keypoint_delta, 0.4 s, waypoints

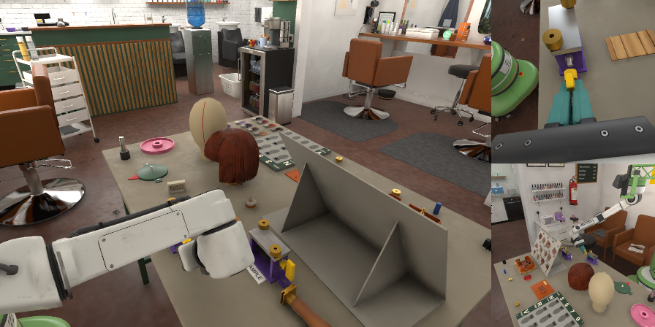R -122 497 487, -42 64 64, 84 0 55, 8. Base. Camera 550, 0 49 87, 100 -1 0

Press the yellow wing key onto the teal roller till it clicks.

R496500508506499504493499495 B500500500
